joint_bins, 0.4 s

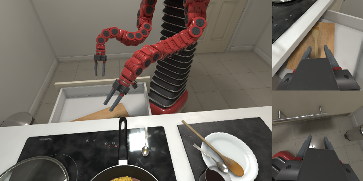R joints 35 6 -28 27 -26 -36 -68, 635 -206 40, 49 29 -82, 50 -87 -1, 44. L joints 44 19 -31 8 -26 -19 -6, 836 128 132, 71 -14 -69, -19 -98 0, 44. Torso joints 643. Camera 1129 575 756, -53 -47 -71, -65 76 -2

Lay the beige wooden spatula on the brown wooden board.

128 128 128 128 128 128 128 141 103 122 134 143 126 117 106 141 129
